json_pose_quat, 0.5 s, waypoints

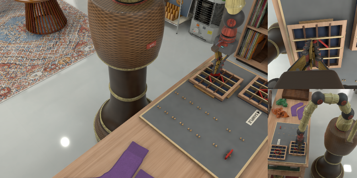R 475 194 65, 0 1 -100, 100 5 0, 0. Base. Camera 918 -680 843, -55 44 -71, 63 78 0
{"arm": {"position": [0.475, 0.194, 0.065], "rotation": [0.002, -0.690, -0.724, -0.002], "gripper": 0.000}, "base": [0.000, 0.000, 0.000]}

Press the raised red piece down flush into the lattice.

{"arm": {"position": [0.472, 0.197, 0.053], "rotation": [0.001, -0.676, -0.737, -0.001]}}
